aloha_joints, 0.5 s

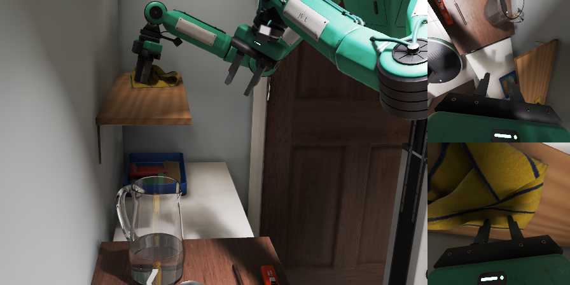R joints 36 13 -2 78 19 -100 -24, 715 -322 365, 24 11 -97, -42 91 -1, 40. L joints 39 44 -55 133 44 -90 -48, 473 142 432, 37 -21 -91, 81 -41 43, 40. Torso joints 937. Base. Camera 639 1175 618, -10 -95 -30, -99 10 2
[0.679, 0.769, -0.952, 2.315, 0.762, -1.568, -0.835, 0.37, 0.630, 0.225, -0.043, 1.370, 0.336, -1.751, -0.411, 0.36, 0.937, 0.000, 0.000, 0.000]

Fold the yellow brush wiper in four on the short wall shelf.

[0.680, 0.768, -0.952, 2.313, 0.763, -1.567, -0.836, 0.37, 0.612, 0.192, -0.094, 1.410, 0.361, -1.773, -0.457, 0.36, 0.937, 0.000, 0.000, 0.000]
